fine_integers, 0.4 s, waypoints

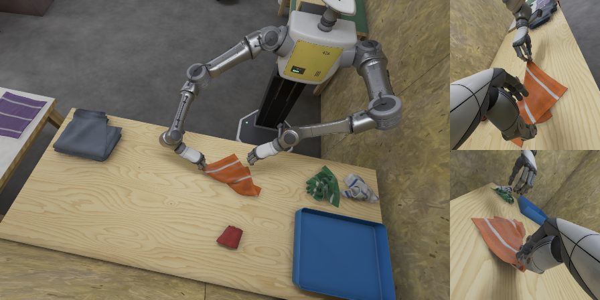R 651 -450 77, 10 33 -94, 29 90 34, 0, tips 18 49 132, 26 55 136, 7 60 135, -12 51 132. L 586 -169 162, 0 0 -100, -45 89 0, 60, tips 12 -13 134, 25 -88 136, 6 -89 135, -11 -89 131. Base. Camera 1046 -332 1150, -43 -1 -90, -18 98 8
65125,-45047,7725,4663,30113,5292,0,1849,4931,13243,2597,5478,13568,677,5970,13478,-1153,5083,13174,58635,-16864,16229,-7282,30553,31,5950,1242,-1280,13368,2509,-8839,13553,640,-8863,13516,-1125,-8898,13149,0,0,0

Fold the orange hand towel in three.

65119,-45044,7730,4663,30114,5299,0,2348,8630,10942,1899,2969,12231,574,4621,12829,-1153,5166,13171,58364,-18035,15627,-7407,30532,50,5050,1342,-1780,13368,2509,-8339,13553,640,-8363,13516,-1125,-8398,13149,2,3,1
